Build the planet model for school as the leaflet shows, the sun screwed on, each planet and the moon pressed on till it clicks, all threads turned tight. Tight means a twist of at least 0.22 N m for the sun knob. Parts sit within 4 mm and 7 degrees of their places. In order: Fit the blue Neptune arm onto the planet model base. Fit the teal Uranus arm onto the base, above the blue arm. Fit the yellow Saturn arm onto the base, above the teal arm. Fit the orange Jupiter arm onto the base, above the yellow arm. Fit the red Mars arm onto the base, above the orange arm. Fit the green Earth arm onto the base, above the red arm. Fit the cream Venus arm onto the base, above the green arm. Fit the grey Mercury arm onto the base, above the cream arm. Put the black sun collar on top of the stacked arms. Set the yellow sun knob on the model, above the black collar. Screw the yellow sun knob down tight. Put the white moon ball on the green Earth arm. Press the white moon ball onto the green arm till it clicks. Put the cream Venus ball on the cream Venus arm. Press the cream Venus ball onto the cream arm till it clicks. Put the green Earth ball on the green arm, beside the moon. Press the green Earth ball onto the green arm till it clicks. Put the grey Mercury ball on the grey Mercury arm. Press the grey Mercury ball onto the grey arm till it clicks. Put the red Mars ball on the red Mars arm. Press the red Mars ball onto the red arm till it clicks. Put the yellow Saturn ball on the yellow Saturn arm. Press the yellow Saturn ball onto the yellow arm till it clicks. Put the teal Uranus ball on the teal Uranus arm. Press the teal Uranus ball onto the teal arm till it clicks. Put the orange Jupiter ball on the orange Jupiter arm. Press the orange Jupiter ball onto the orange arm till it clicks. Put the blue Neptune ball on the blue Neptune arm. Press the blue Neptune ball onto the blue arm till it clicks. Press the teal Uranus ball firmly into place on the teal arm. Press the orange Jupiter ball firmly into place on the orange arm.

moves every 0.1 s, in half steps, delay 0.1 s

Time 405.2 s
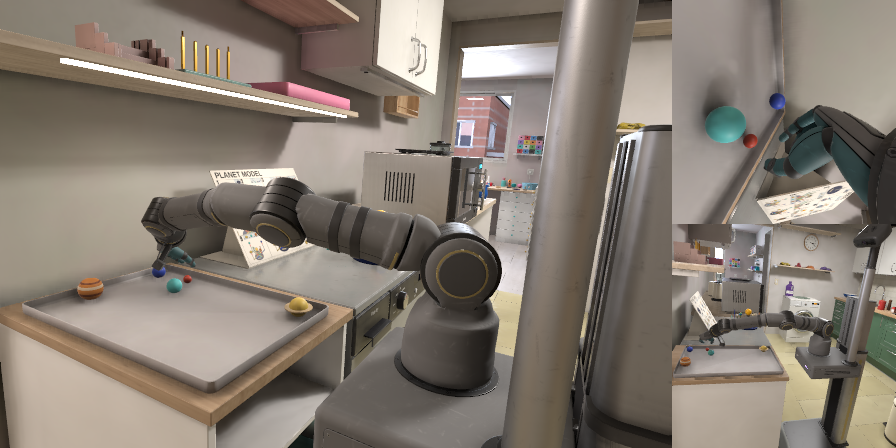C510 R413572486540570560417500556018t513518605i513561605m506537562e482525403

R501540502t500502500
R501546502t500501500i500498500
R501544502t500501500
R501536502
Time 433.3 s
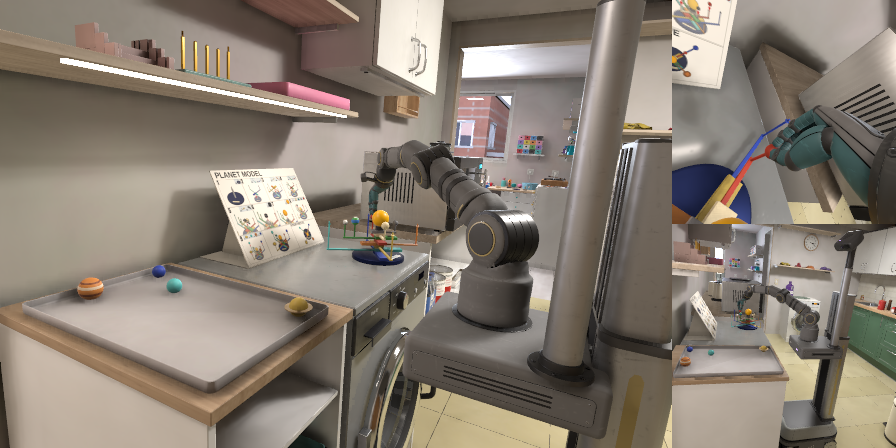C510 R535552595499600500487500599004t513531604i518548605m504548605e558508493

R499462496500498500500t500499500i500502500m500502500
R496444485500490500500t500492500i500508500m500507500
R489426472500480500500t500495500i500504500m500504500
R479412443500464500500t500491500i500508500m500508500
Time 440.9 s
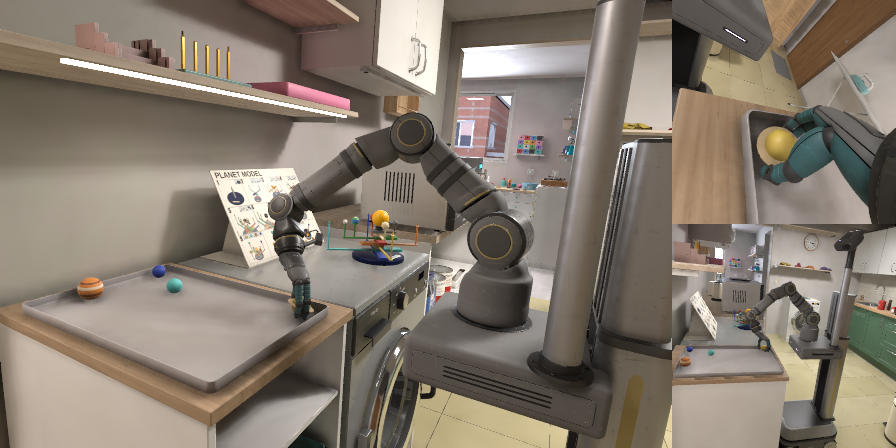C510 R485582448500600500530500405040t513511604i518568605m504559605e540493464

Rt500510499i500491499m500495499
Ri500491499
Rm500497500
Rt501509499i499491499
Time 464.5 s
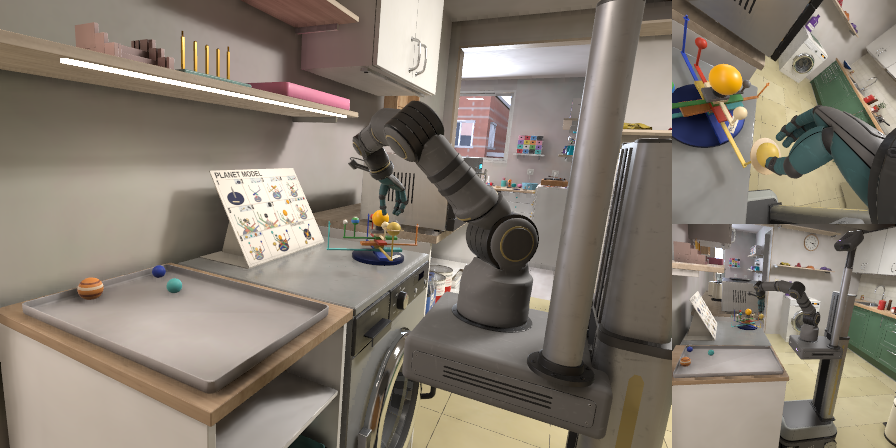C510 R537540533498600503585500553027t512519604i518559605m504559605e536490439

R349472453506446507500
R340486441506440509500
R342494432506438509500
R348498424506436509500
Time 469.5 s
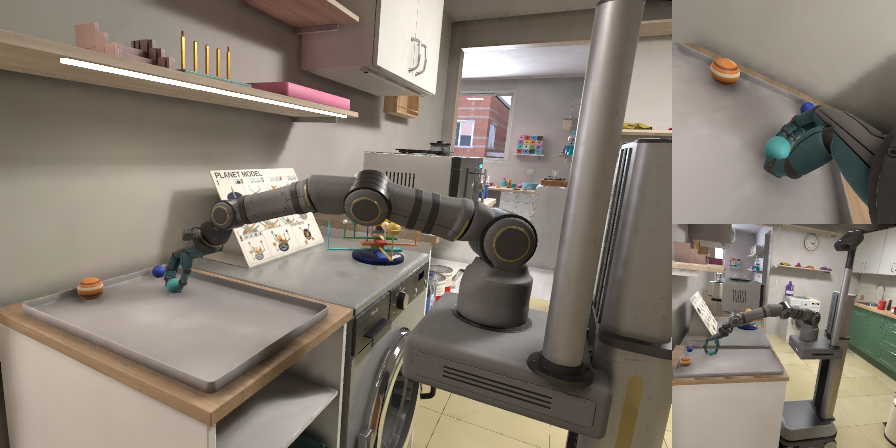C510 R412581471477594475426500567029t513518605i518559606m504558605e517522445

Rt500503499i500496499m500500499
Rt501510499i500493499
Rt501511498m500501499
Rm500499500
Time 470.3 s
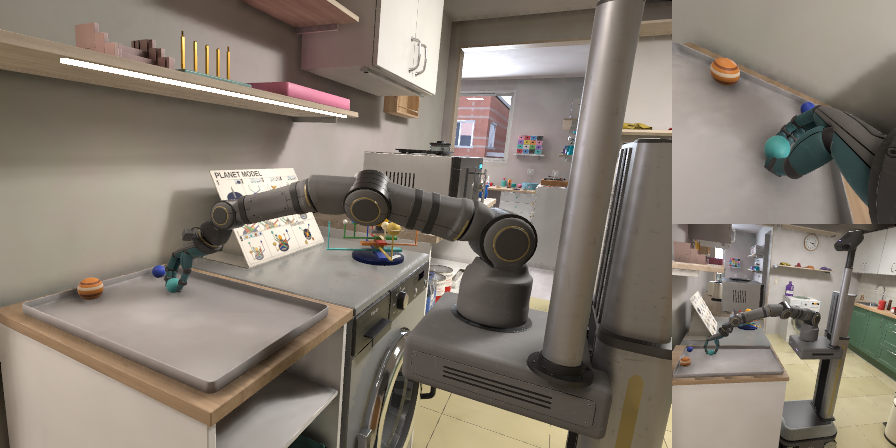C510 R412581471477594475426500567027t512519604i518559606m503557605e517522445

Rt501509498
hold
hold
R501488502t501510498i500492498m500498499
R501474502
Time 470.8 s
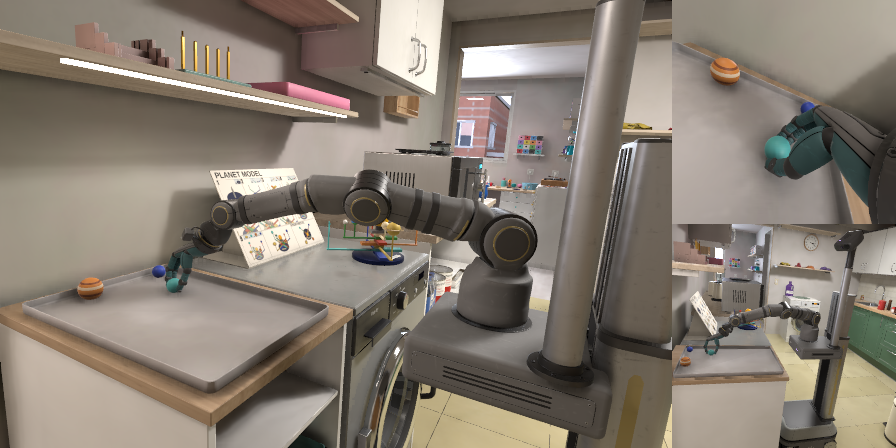C510 R412581471477594475426500567027t512519604i517559606m503557605e518522445

R506454509498504501500
R517442518498510501500
R537434540500522500500e519438477
R559434561500532500500t502511498i500492498e524426467
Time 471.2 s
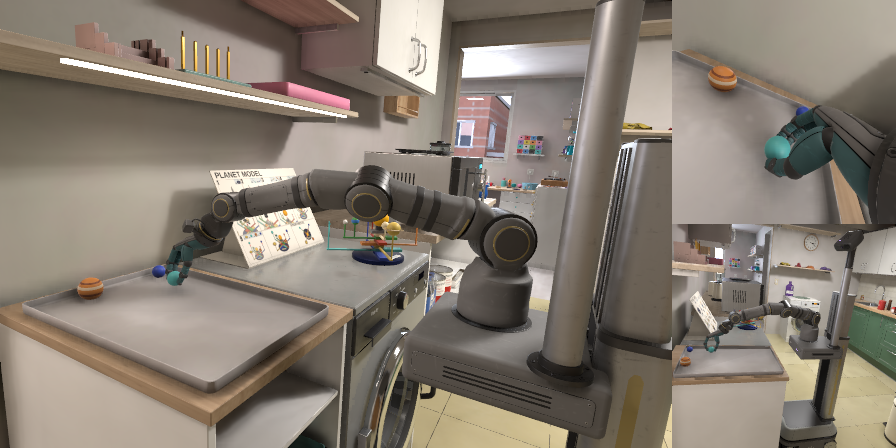C510 R413575473476594475428500569026t512519604i518558605m503557604e519517444

R582444586500546500500e532424463
R600454606500556500500
R612462620500564500500
R617466624500566500500
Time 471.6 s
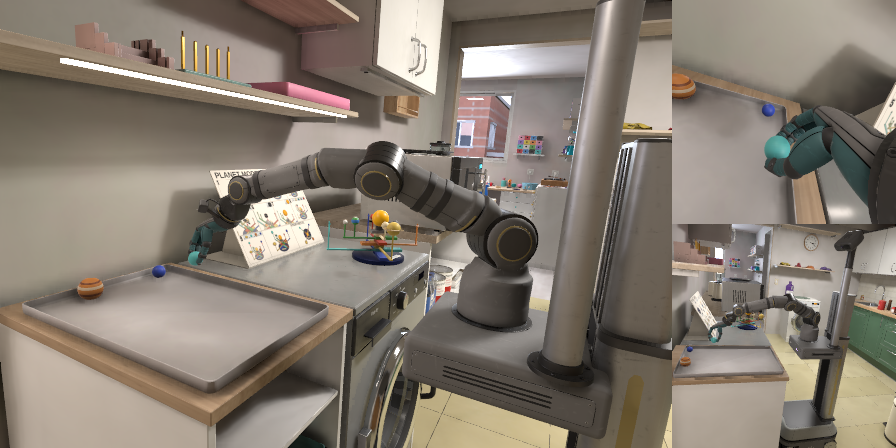C510 R425566486471594481447500585026t513519604i518558605m503557604e524505438

R620466626499568498500
R619468624499568498500
R617468624501568498500
R617468624501568498500
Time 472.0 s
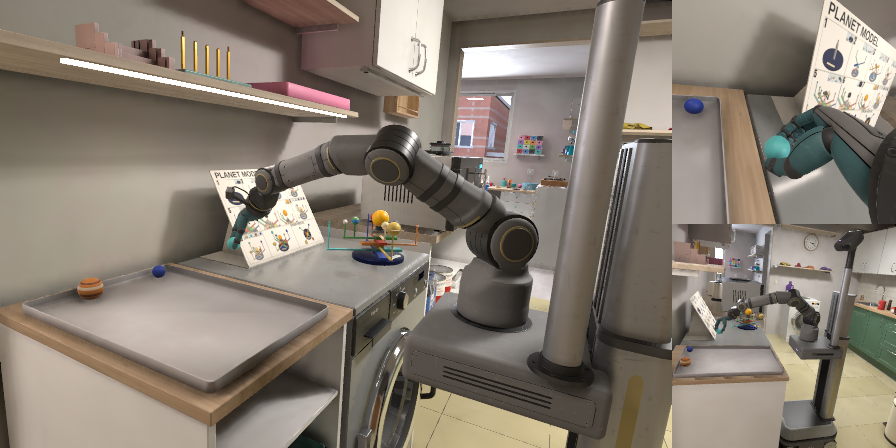C510 R443561506466594492480501598026t513519604i518558605m503557604e527501436

R617468624501568498500
R617468624502570499500
R618468626502570499500
R616468627502568499500e483528544
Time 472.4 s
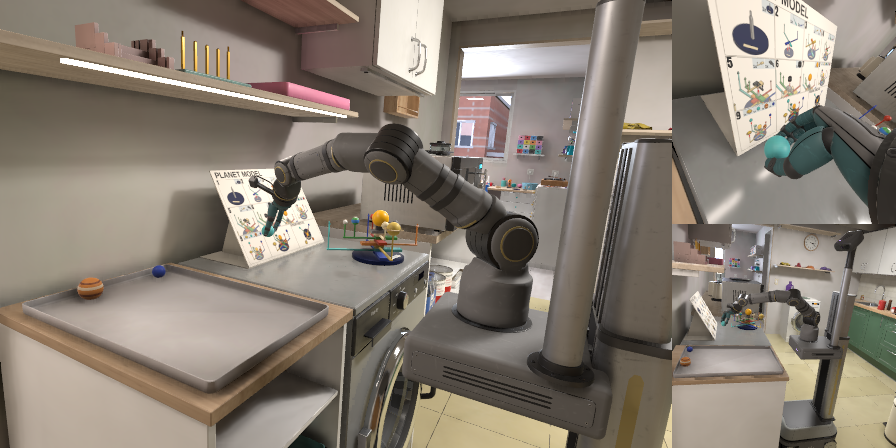C510 R462556526466594506518501598026t513519604i518558605m503557604e526502438

R615468625499568498500
R613468624499566498500
R612470622500566500500
R609474616500564500500
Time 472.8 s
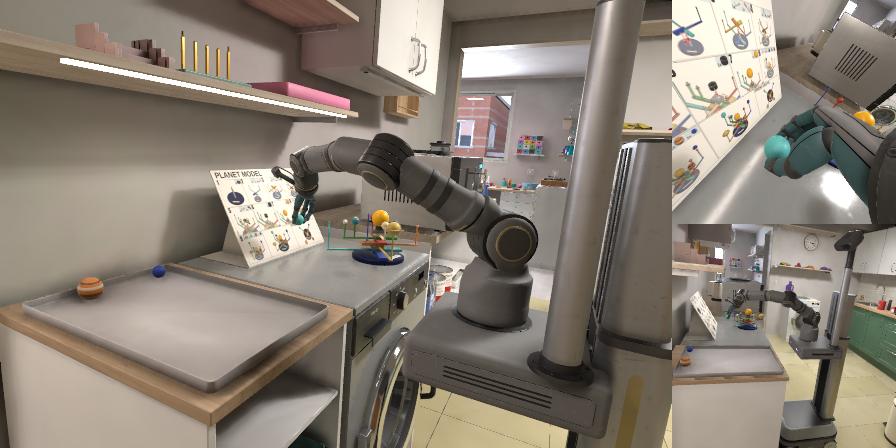C510 R480551546471594517552501585026t513519604i518558605m503557604e524507449

R597484603500556500500
R580494585500546500500
R554504558502532499500
R532510537502520499500
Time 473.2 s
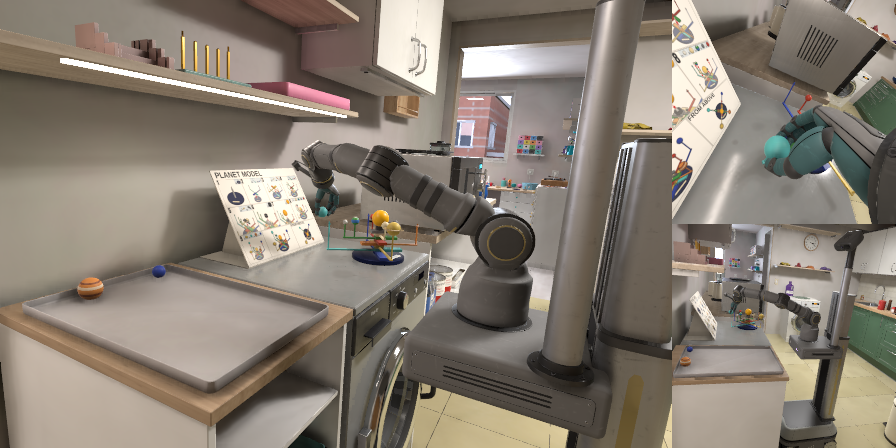C510 R495548562477594525575501566026t513519604i518558605m503557604e526512463

hold
R508506508
hold
hold
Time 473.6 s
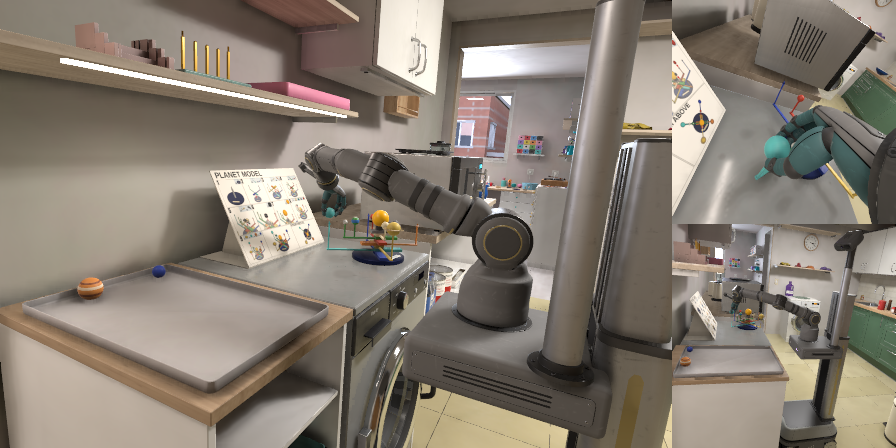C510 R498550565479594527579500561026t513519604i518558605m503557604e526513466

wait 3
R500500500
R499502498
R499506496498500499500
R499508496
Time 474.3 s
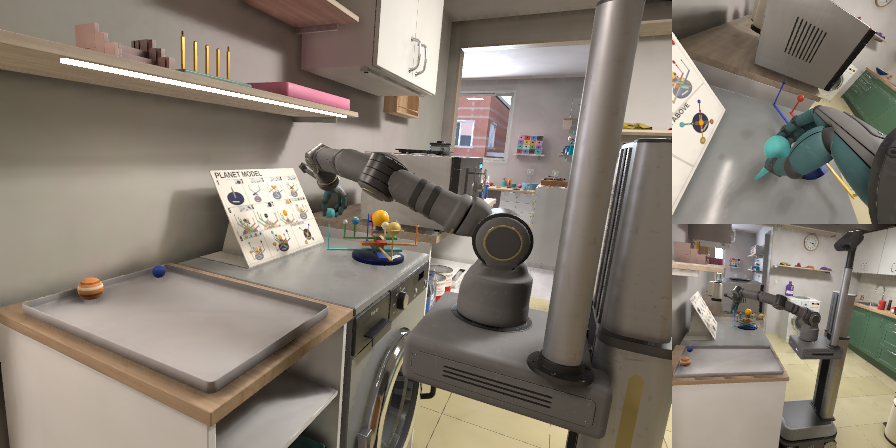C510 R498550565479594527579500561026t513519604i518558605m503557604e526513465

R499510498
R502510499
R502512499
R500512500
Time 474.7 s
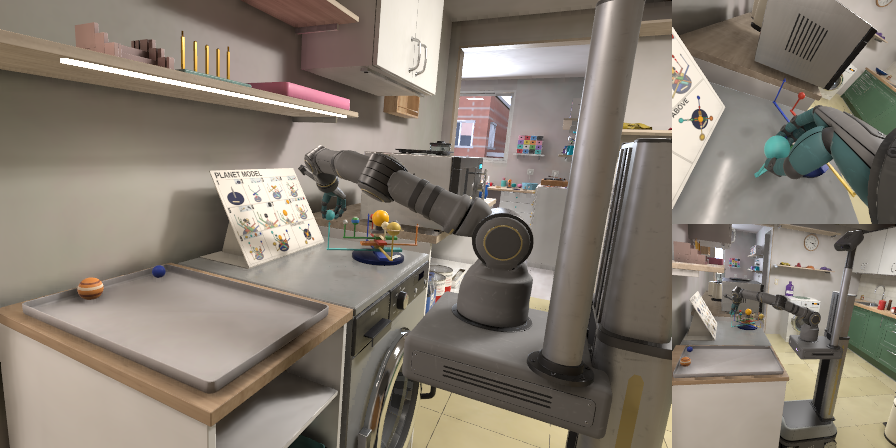C510 R498552565479594526579500561026t513519604i518558605m503557604e526514465

R500512500
R500510500
R500508500
R500506500
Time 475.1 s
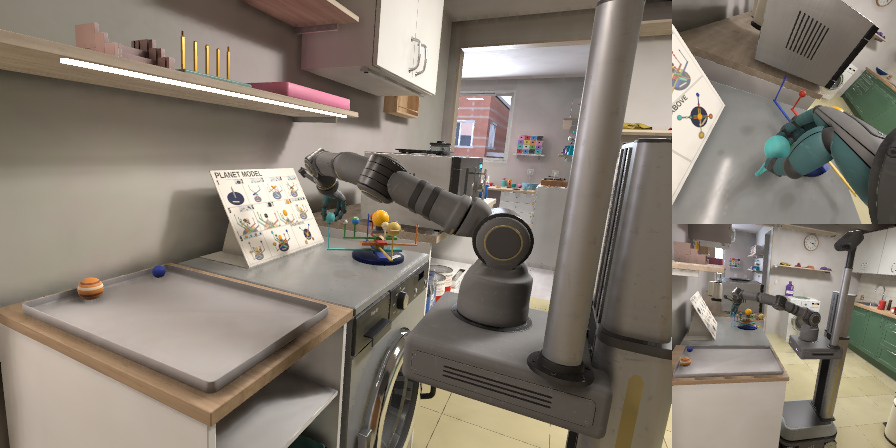C510 R498554565480594526579500561026t513519604i518559605m503557604e525514465

hold
hold
hold
Rt501505499i499495499
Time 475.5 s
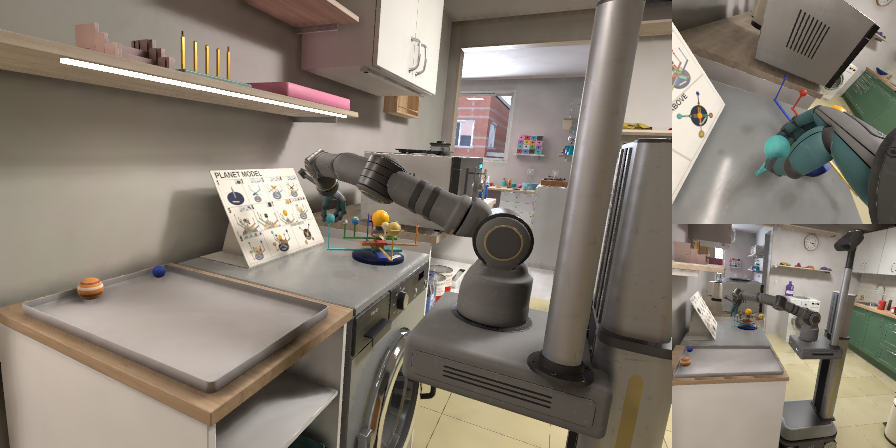C510 R498554565479594526579500561026t513519604i518559605m503557604e525514465

Rt500499500i500499500m500499500
Ri500501500m500501500
Rt500499500i500502500m500502500
Rt500498500i500502500m500503500
Rt500497500i500503500m500503500
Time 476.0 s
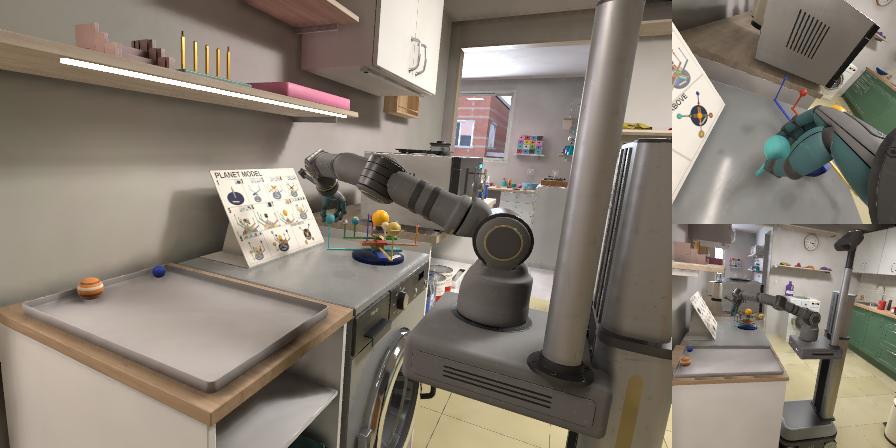C510 R498554565479594526579500561030t513517604i518561606m503558604e525514465

Rt500496500i500505500m500506500
Ri500504500m500505501
hold
hold
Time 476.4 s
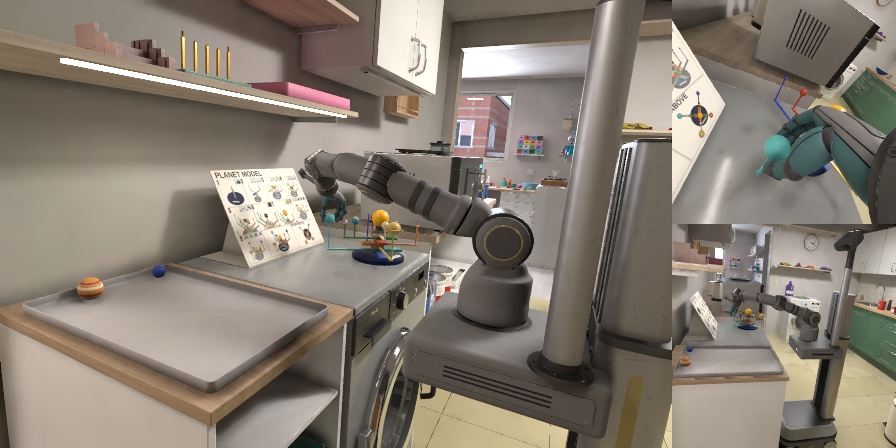C510 R498554565479594526579500561039t512514604i518565606m503564605e525514465

R502492499m500501500
R504480499
R505470497t500506500i499494500m500494500
R505464497t500512500i499488500m500488500
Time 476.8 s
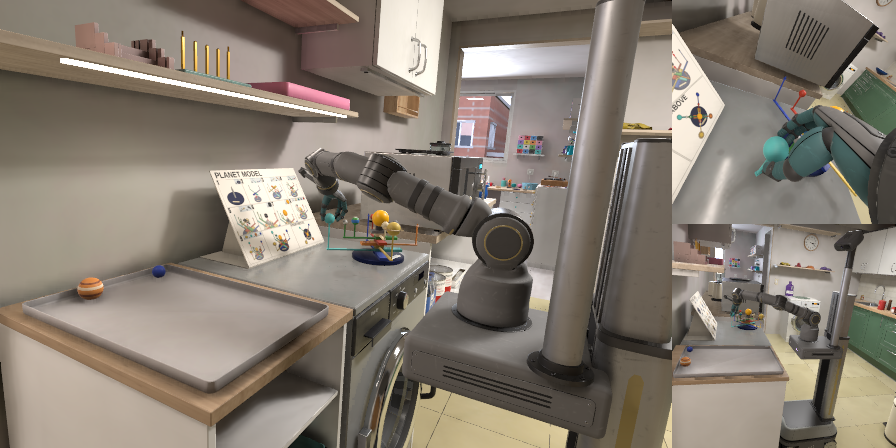C510 R498552564479594526579500561038t512514604i518565606m503564605e526513465

R505470497t500512500i500487500m500488500
R503480497t500511500i500488500m500488500
Rt500506500m500494500
R500496500t500503500m500496500
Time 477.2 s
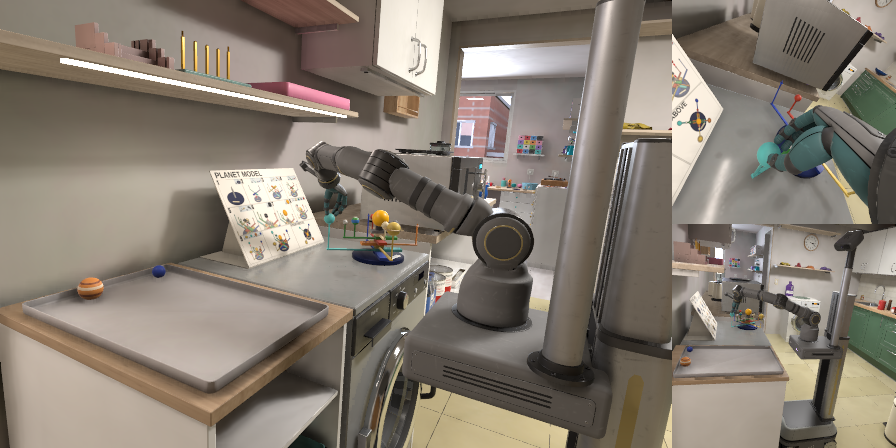C510 R499548564479594526579500561010t513527604i518550606m503550606e526512464

Rt500502500i500498499
Rt501504499i500496498m500497499
Rt500502500i500499500m500499500
Rt500503499i500499499m500499499
Rt500506498i500497499m500498499
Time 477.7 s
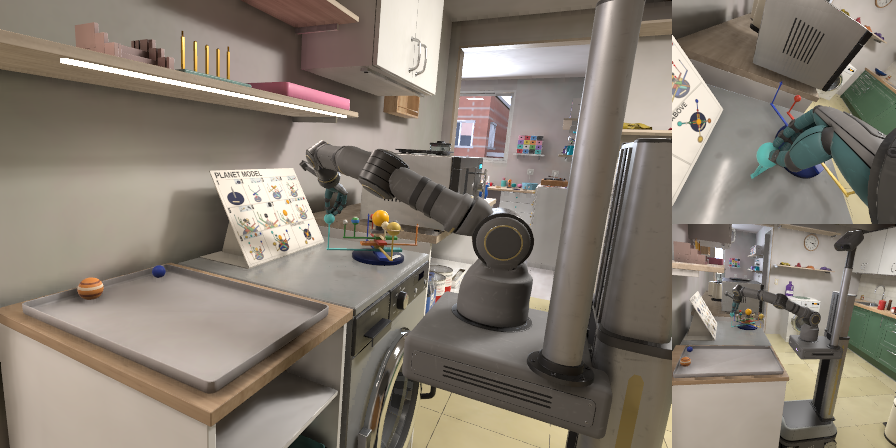C510 R499548564479594526579500561004t513530604i518547605m503548605e526512464

Rt500500501i500501500m500501500
R500500500t500499501
R500504500t500499500i500501500m501500500
R500508500t500499500i500501500m500501500
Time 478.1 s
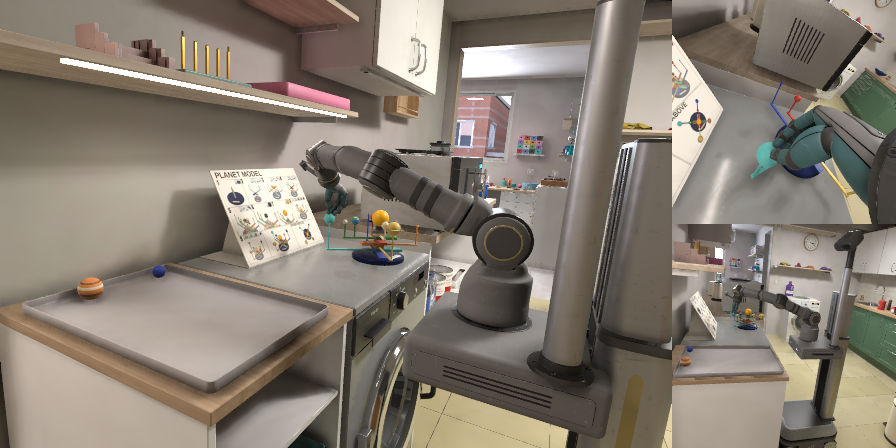C510 R499548564479594526579500561004t513531604i518547605m503548605e526512464

R501514502
R500516500i500501501m500500501
R501520502i500501501
R500524500t499498501
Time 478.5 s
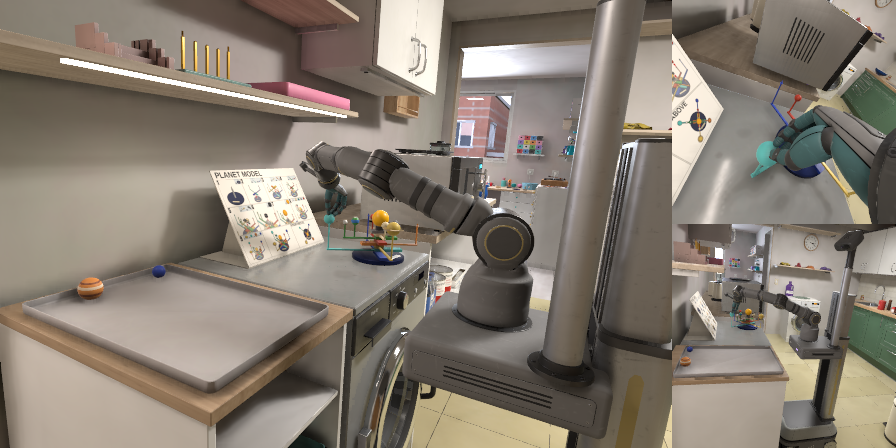C510 R499549564479594527579500561004t514532604i518547605m503548605e526512464

R499526502
R497522503
Ri500502501
Rt498500500
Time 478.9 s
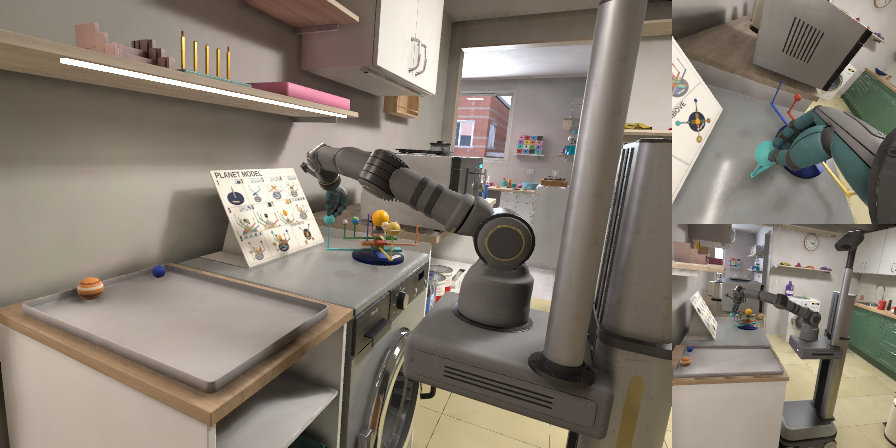C510 R499549564479594528579499561005t513530605i518547605m504548606e526512464

Rt498501500
Ri500503501
hold
R496520501t498499500i500505501m500502500
R496510501t498496499i499508501m500504500
R497498503i499509501
R497486503t498495499i499507500
R499472502500500500500
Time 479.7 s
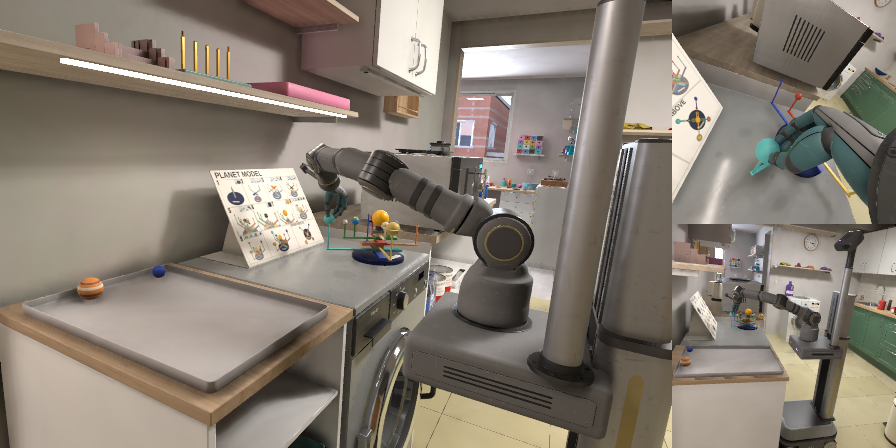C510 R499550564480594526579500561015t512526604i517556606m504552606e526512464

R500472500t501500500i500499499m500500499
R501480502i501497500
R501486502i501496500
R501488502
